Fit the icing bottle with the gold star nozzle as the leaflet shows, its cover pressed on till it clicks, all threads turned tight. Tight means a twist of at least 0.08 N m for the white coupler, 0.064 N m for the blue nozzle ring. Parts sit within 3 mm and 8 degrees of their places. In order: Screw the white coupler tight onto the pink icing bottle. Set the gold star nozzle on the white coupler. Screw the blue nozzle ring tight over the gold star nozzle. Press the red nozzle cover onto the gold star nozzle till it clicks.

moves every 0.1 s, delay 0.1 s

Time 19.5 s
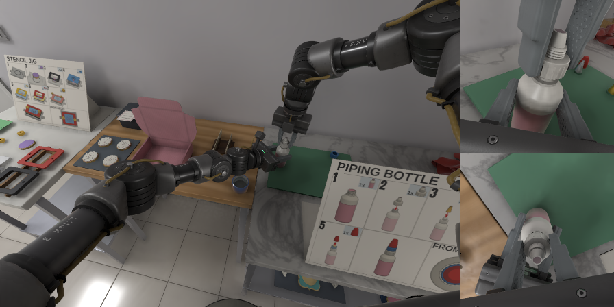C546 R549620378500600500588500453030e582519333 L552631380586525544546500411046e445592314

hold
R500502499500522500500 L500500500500499500500
R500502499500546500500e510517504
R500502500500561500500 L500500500500499500500
R500502500500563500500 L501500500500499500500
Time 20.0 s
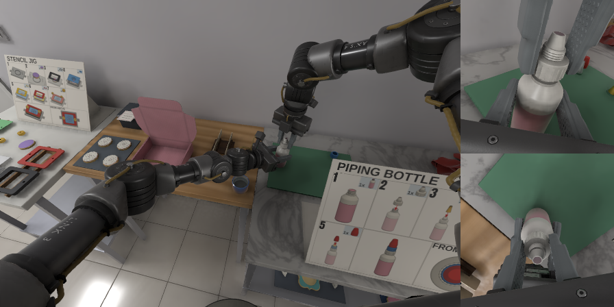C546 R549620378500600500558500419030e584524334 L552631380586525545547500412045e444592314

R500502500500563500500
R500502500500563501500 L500500500500498500500
R500502500500564501500
R500502500500564500500e505510501
R500502500500564500500 L501500500500499500500
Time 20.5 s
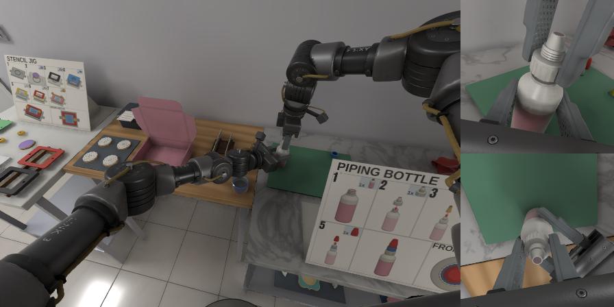C546 R548620378500600500460500409030e587530335 L552631380585526547549500413045e444592314

R500502500500563500500
R500502500500564500500e503508501 L501500501500499500500
R500502500500564500500e499500500 L501500501500499500500
R500502500500563500500
R500502501500563500500e499499500 L500500501500498500500
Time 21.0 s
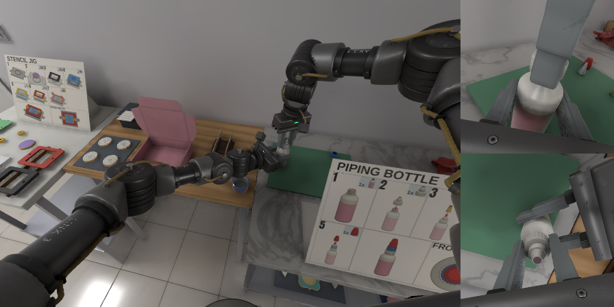C546 R549620378500600500403500478030e588532335 L552631380584525548550500413045e444592314

R500502501500564500500
R500501501500564500500e499498500
R500501500500564500500 L500500500500499500500
R500501500500563500500e499498500
R500501500500563500500 L500500500500498500500
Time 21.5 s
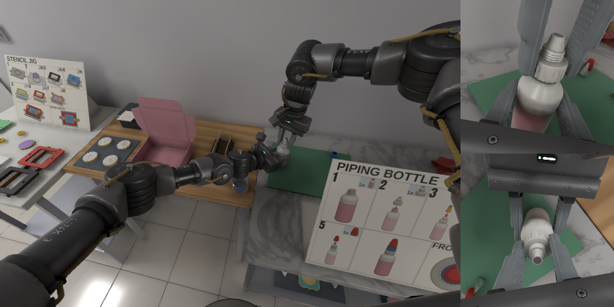C546 R548620378500600500439500580030e588532335 L552631380583526550552500414045e444593313

R500501500500562500500e498497500
R500501500500563500500 L500500501
R500501501500563500500e500497499 L500500501500499500500
R500501500500564500500
R500500500500563500500e498497500 L500500501500498500500
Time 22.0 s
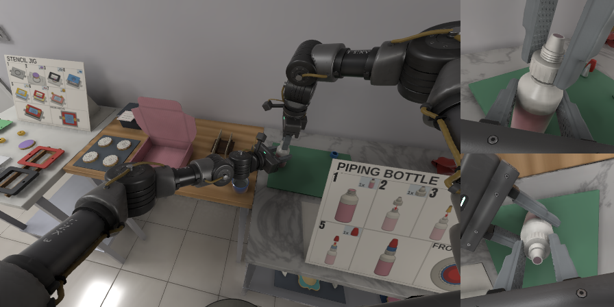C546 R548620378500600500537500593030e588532335 L552631380582526552554500416045e444593313

R500500500500563500500
R500500500500563500500e498497500
R500500500500563500500 L500500500500499500500
R500500500500563500500e500504501
R500500500500563500500 L500500500500499500500
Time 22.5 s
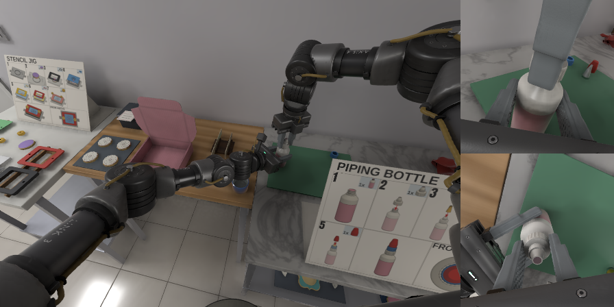C546 R549620378500600500599500515030e588533335 L552631380581525553555500417045e444593313

R500500500500559500500 L500500500500499500500
R500500499500540500500
hold
hold
R500499499500500500500
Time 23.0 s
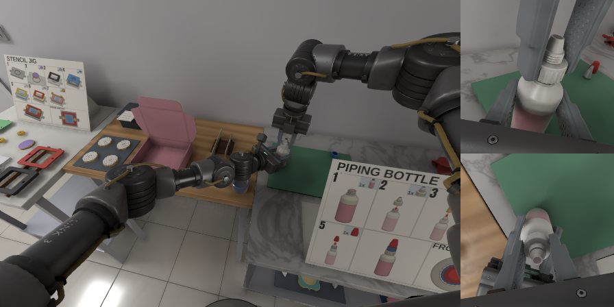C546 R549621378500600500592500461030e589536335 L552631380580525554556500417045e444594313

hold
hold
R500500500500500500508
hold
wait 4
R499499500500487500500e496489499
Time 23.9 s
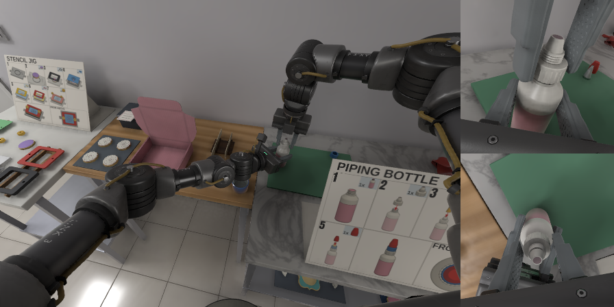C546 R549621378500600500592500461038e589536335 L552631380580526554556500417045e444594313

R499499500500463500500e495483498
R499499500500443500500
R500500499500434500500
R501500500500433500500 L500500500500501500500
R501500500500432500500
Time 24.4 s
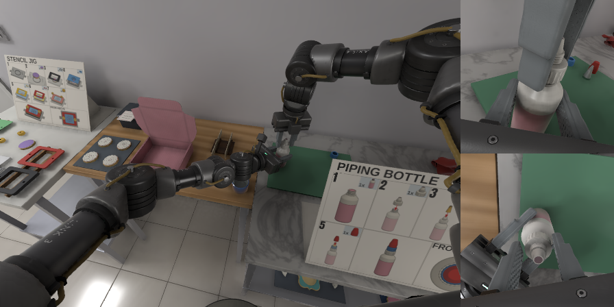C546 R549621378500600500595500532038e587530335 L552631380580525554556500417045e444594313

R500500500500433500500 L500500500500502500500
R499500500500432500500 L500500500500502500500
R499500500500432500500e496496500 L500500500500503500500
R500499500500432500500e499499500 L500500500500503500500
R501500500500433500500 L500500500500503500500
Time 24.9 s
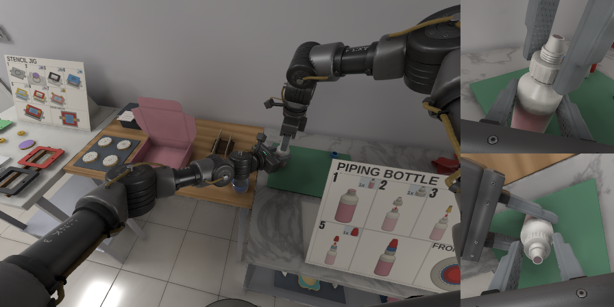C546 R548620378500600500513500599038e586527334 L552631380582525551553500415045e444593313

R501500500500433500500e501501500 L501500500500502500500
R500500500500432500500 L501500500500503500500
R500500500500432500500e500503501 L501500499500503500500
R500500500500432500500e500500500 L501500499500503500500
R500500500500432500500e500501500 L501500499500503500500
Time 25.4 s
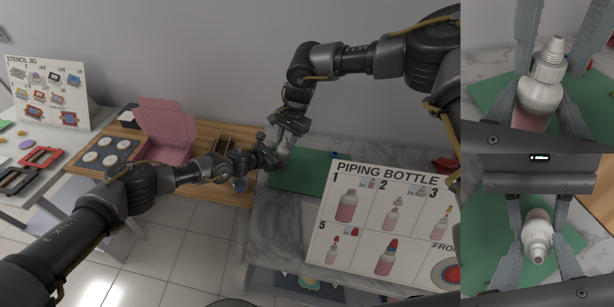C546 R549620378500600500417500555038e586527334 L552631380584526547549500413045e444592314

R500500500500433500500e500500500 L501500499500503500500
R500500500500432500500 L501500499500503500500
R500500500500432500500e501501500 L501500499500503500500
R500500499500432500500 L500500499500503500500
R500500499500433500500e502502500 L500500499500503500500
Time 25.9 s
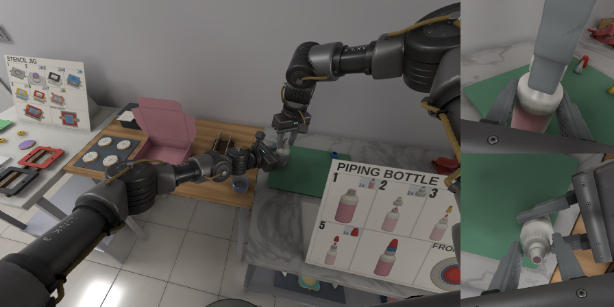C546 R549621378500600500414500450038e586527334 L553631380587526543544500410045e445591314

R500499500500432500500e501501500 L500500500500503500500
R500499500500432500500 L500500500
R500500500500432500500e500500500 L500500500500502500500
R500500500500433500500
R500500500500433500500 L500500499500502500500
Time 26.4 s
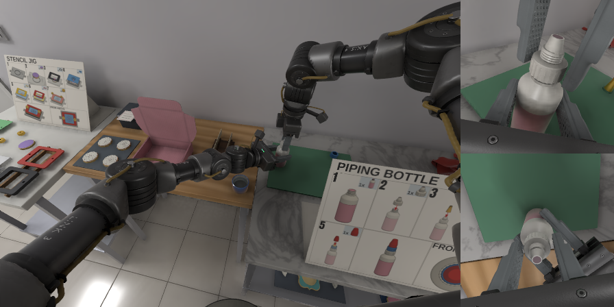C546 R548621378500600500507500400038e586527334 L553631380588525539541500409045e446591314

R500499500500437500500
R500499499500445500500
R499500499500452500500e492488498
R500500500500463500490e487483497
R500500501500479500500
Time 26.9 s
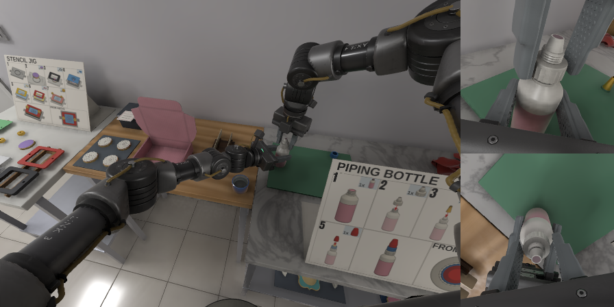C546 R548621378500600500584500446038e582521333 L553631380589525538540500408045e446591314

hold
hold
R500499500500500500500
R500499500500500500497
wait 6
R500499500500522500500
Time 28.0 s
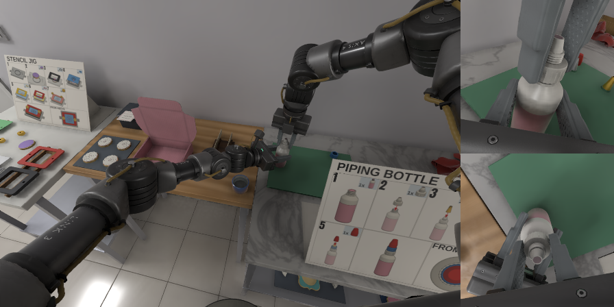C546 R548621378500600500590500457030e581519333 L553631380589525538540500408045e446591314

R500499500500543500500e510514503
R500499500500558500500e516523504
R500499500500559500500 L501500500500499500500
R500499500500559500500
R500499500500559500500 L500500500
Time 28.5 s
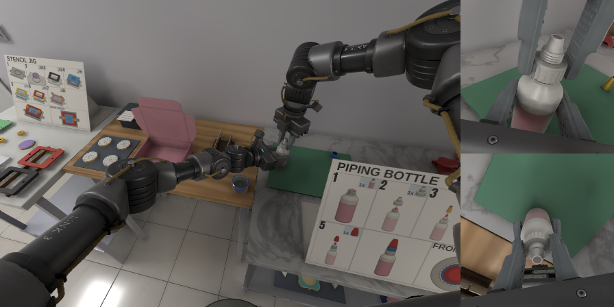C546 R549621378500600500546500411030e585526334 L553631380589525539540500408045e445591314

R499499499500559500500
R499499500500558500500e504508501
R500499500500559500500
R500499500501559500500 L500500500500499501500
R500499499501559500500e502502500
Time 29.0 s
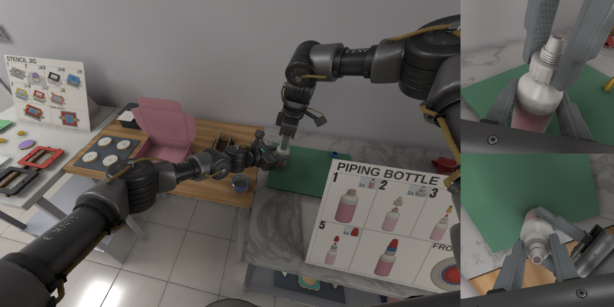C546 R549621378500600500445500417030e588532335 L553631380589525539540500409045e445591314

R500499499500559500500 L500500500500499500500
R499499499500559500500e500500500
R499499500500559500500e501498499
R499499500500559500500
R500499499500559500500e500496499 L500500500500499500500
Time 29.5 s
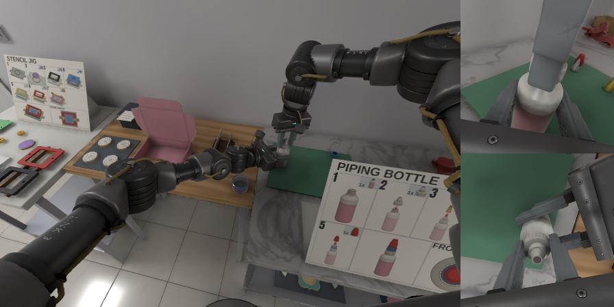C546 R549621378500600500400500498030e588532335 L553631380588526540541500409045e445591314

R500499499500559500500
R500499499500559500500e499498500
R499499500500559500500e500501500
R500499500500559500500e498497500
R499499500500559500500 L500500500500499500500
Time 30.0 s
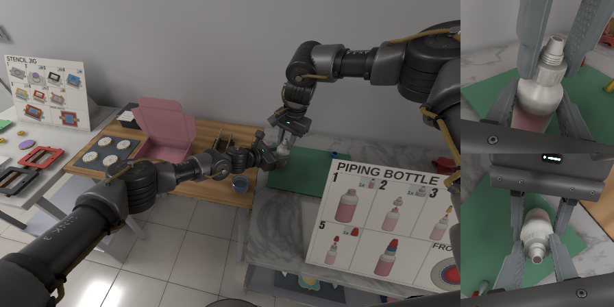C546 R549621378500600500443500582030e588532335 L553631380588525541542500409045e445591314

R500499500500559500500e501501500
R500499499500559500500e500499500 L500500500
R500499500500559500500e499498500
R499499499500558500500e499498500
R500499499500559500500
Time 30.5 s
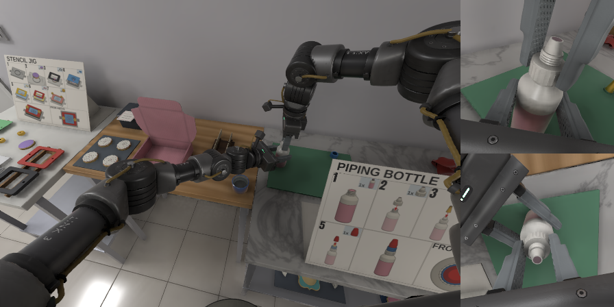C546 R549621378500600500535500594030e588532335 L552631380587525541543500410045e445591314

R500499499500560500500e500500500 L500500500500499500500
R500499500500559500500e500501500 L500500500
R500499500500559500500e498498500
R499499500500558500500e500500500
R500499500500552500500
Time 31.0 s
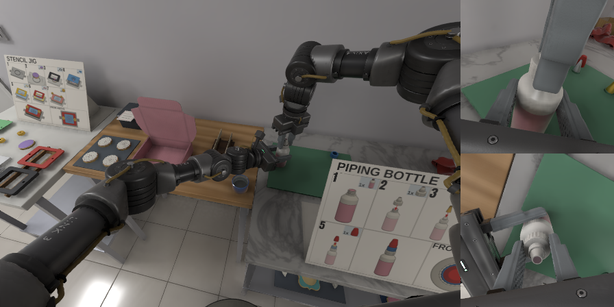C546 R549621378500600500597500524030e588533335 L553631380587525542544500410045e445591314

R500499499500544500500
R500499499500534500500
R500499499500525501500
R500499500500515500500 L500500500500499500500
hold
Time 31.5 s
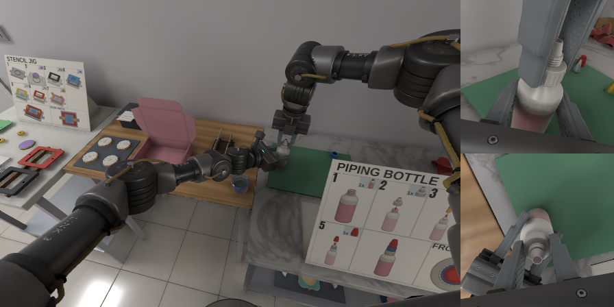C546 R549621378500600500593500464030e589536335 L553631380587525542543500410045e445591314

hold
hold
R500499499500500500511
hold
hold
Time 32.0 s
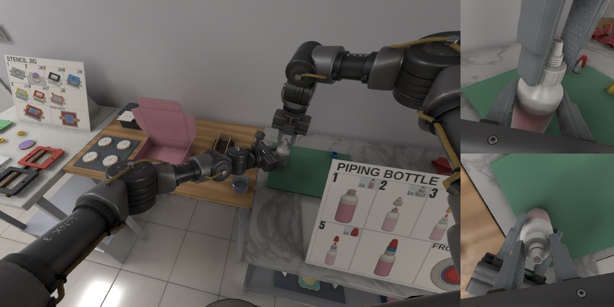C546 R549621378500600500592500461038e589536335 L553631380587525542544500410045e445592314

hold
R499493500500499500500
R499481500500497500500e499482496
R501466499500490500500e498469493
R505453497500481500500e499456488
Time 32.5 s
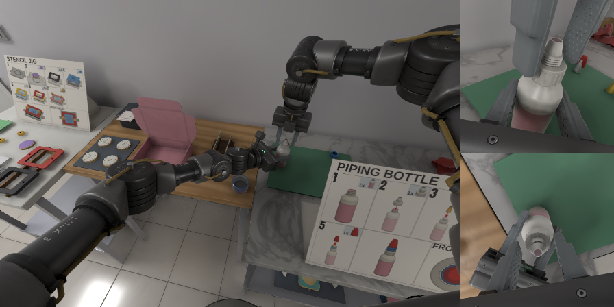C546 R549615378500600500594500466041e589530334 L553631380587525543544500410045e445591314

R517456491500472500490e512456482
R534472481500466500500e531468478
R548497473499461500500e546486477
R553516470499457500500e551500477
R552528471499455500500e549508478
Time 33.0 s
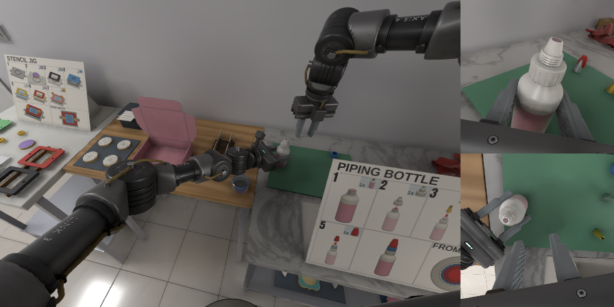C546 R564606369500600500598500522031e603518325 L552631380587525543544500410045e445592314

R550531471500455500500
R549532472500457500500e548522477
R549533471500459500500e546526476
R545535474500464500500e541530477
R537535479500470500500e532530481
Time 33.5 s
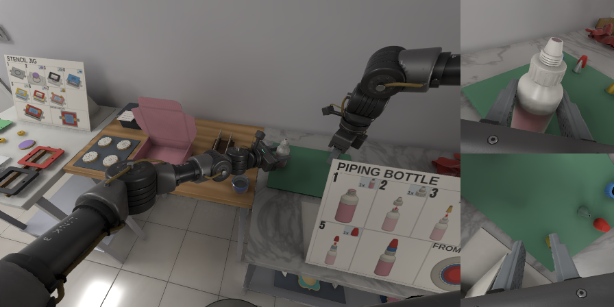C546 R588621356499600500561500579031e625528314 L552631380587525543544500410045e445591314

R526534485500479499500e522529488
R516530491500488499500e513526494 L500500500500500500500
R507522496500495500500e508519497
R502511498500498500500
R500502500
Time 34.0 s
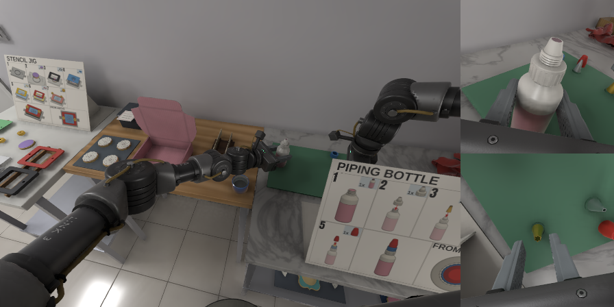C546 R596634351500600500543500590031e632539310 L553631380587526543544500410045e445591314

hold
hold
R500504500
R500510500
R500515500
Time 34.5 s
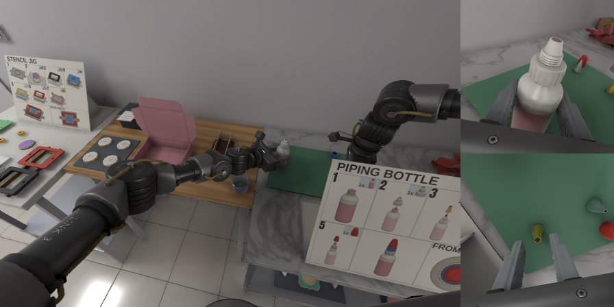C546 R596635351500600500543500590031e632539310 L553631380587526543544500410045e445592314

R500517500
R500517500
R500515500
R500511500e502512500
R500508500e501513500
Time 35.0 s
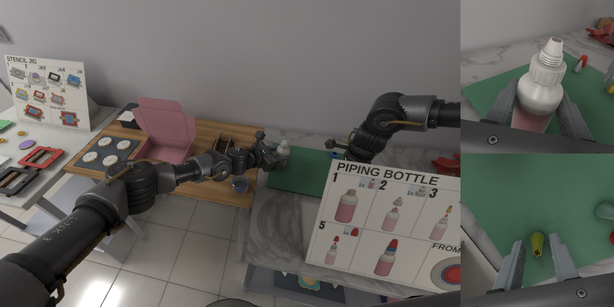C546 R596642351500600500543500590031e631543312 L553631380587526543544500410045e445591314

R500505500
hold
hold
R500499500500500500484
hold
hold
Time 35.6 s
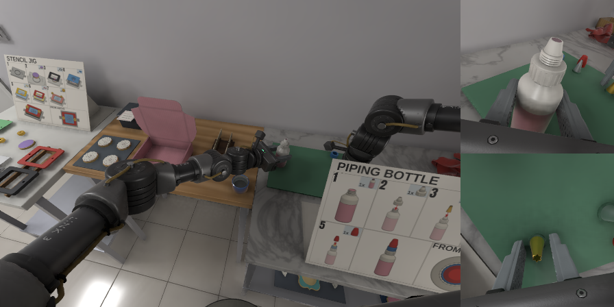C546 R596644351500600500543500590023e632546312 L553631380587525543544500410045e445591314

hold
hold
R500500500500500500497
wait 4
R499501500
hold
hold
R500489500500497500500
R498476501500492500500
R487464507500482500500
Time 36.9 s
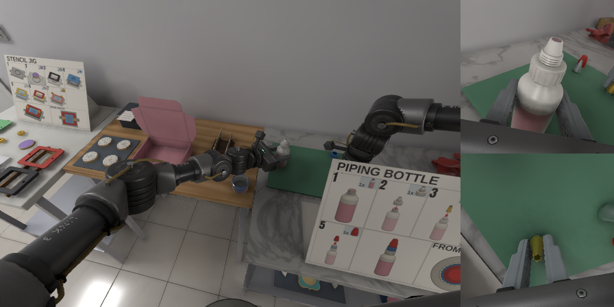C546 R596641351500600500541500591017e632544311 L553631380587526543544500410045e445591314

R475462514500470500500
R461464522500459500500e470474523
R453468527500452500500e459473529
R449470529500448500500e453473530
R449471529500446500500
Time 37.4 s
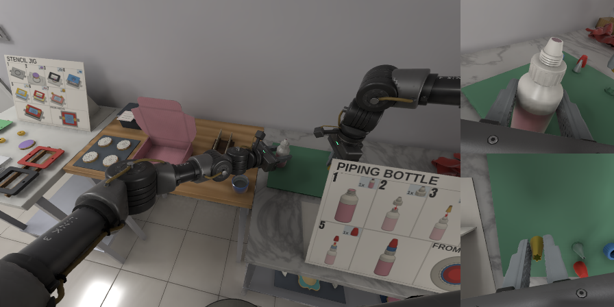C546 R581625360500600500484500599017e618532321 L553631380587525543544500410045e445591314

R448471529500446500500
R449472528500450500500
R452474527500458500500
R459478524500467500500
R467486519501478500500
